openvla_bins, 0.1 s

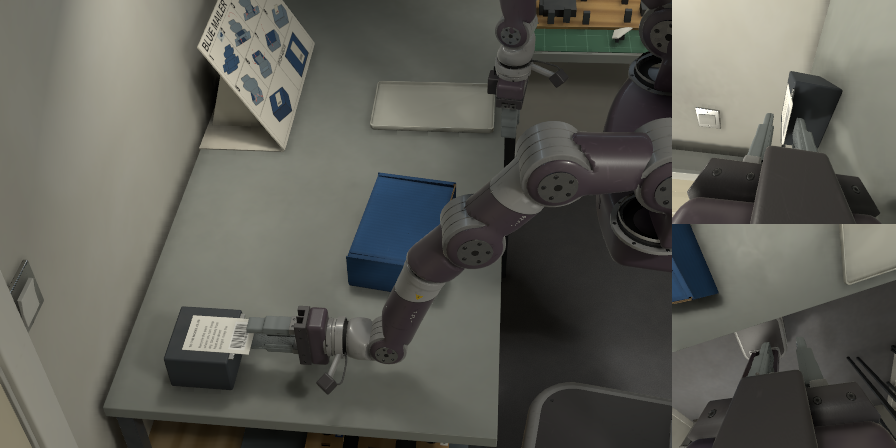R 342 -195 1904, 7 73 68, 27 -67 69, 35. L -134 184 1632, -99 -3 16, 9 73 68, 30. Base. Camera 1321, -7 -73 -68

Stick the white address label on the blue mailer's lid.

128 128 128 128 128 128 94 125 128 128 129 127 129 0 128 128 128
